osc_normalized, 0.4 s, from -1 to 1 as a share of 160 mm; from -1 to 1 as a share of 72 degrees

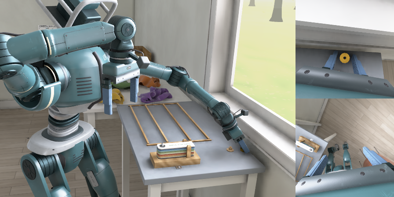R 377 -179 359, 0 0 -100, 0 -100 0, 110. L 590 432 20, 47 33 -82, 58 -81 0, 44. Base. Camera 876 -859 668, -49 81 -33, 85 53 3

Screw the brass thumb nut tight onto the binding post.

[0.000, 0.000, 0.000, 0.000, 0.000, 0.000, -1.00, 0.002, 0.001, 0.004, 0.000, 0.000, 0.007, 0.63, 0.000, 0.000, 0.000]
